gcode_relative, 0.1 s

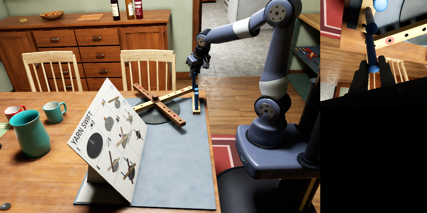R 329 -307 166, 19 -33 -93, 87 49 0, 20. Base. Camera 470 852 721, 3 -84 -54, -100 0 -6

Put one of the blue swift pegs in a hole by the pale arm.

G91 G1 X14.8 Y-3.5 Z11.4 A0.0 B0.0 C0.0 S18.9
